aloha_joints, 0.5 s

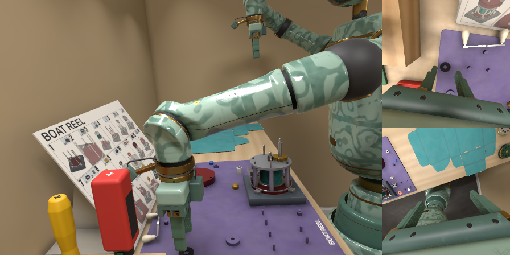R joints 143 52 -97 112 -104 133 -166, 391 -238 371, 0 0 -100, 0 -100 0, 110. L joints 98 54 -105 55 125 -89 27, 570 506 49, 0 0 -100, 1 -100 0, 43. Torso joints 266. Base. Camera 446 907 358, 21 -95 -24, -98 -19 -10
[1.710, 0.946, -1.834, 0.963, 2.187, -1.562, 0.474, 0.39, 2.503, 0.912, -1.685, 1.953, -1.814, 2.322, -2.898, 1.00, 0.266, 0.000, 0.000, 0.000]

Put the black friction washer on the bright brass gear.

[1.642, 0.935, -1.823, 0.940, 2.143, -1.475, 0.432, 0.39, 2.503, 0.912, -1.685, 1.954, -1.814, 2.322, -2.898, 1.00, 0.266, 0.000, 0.000, 0.000]
